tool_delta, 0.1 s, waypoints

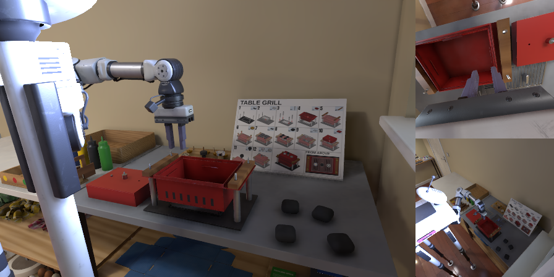R -110 234 765, 1 100 0, -92 1 39, 29. Base. Camera 423, -2 28 96, 100 6 0

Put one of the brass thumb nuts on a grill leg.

R445504518500504481504 B500500500
